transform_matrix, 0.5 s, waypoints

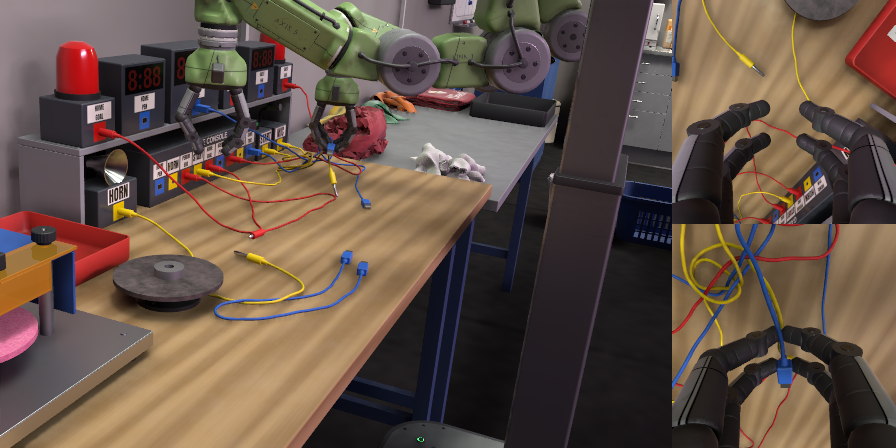R 422 -87 95, 1 -1 -100, -96 -29 -1, 0, tips 18 -9 144, 18 5 144, -18 13 145, -18 -13 145. L 438 399 180, 1 0 -100, 87 50 0, 27, tips 19 22 147, 18 -21 146, -18 -21 146, -18 21 146. Base. Camera -148 1423 461, 32 -89 -32, -93 -37 9
right matrix: 0.287 -0.958 0.011 0.422 -0.958 -0.288 -0.009 -0.087 0.012 -0.008 -1.000 0.095; gripper: 0.000; thumb: 0.018 -0.009 0.144; index: 0.018 0.005 0.144; middle: -0.018 0.013 0.145; ring: -0.018 -0.013 0.145
left matrix: -0.498 0.867 0.005 0.438 0.867 0.498 0.000 0.399 -0.003 0.004 -1.000 0.180; gripper: 0.027; thumb: 0.019 0.022 0.147; index: 0.018 -0.021 0.146; middle: -0.018 -0.021 0.146; ring: -0.018 0.021 0.146
base: 0.000 0.000 0.000

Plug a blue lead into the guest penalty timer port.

right matrix: -0.516 -0.857 -0.007 0.463 -0.856 0.516 -0.015 -0.119 0.017 -0.002 -1.000 0.140; thumb: 0.018 0.006 0.136; index: 0.018 -0.016 0.131; middle: -0.018 -0.014 0.132; ring: -0.018 0.015 0.131
left thumb: 0.019 0.022 0.146; index: 0.018 -0.022 0.147
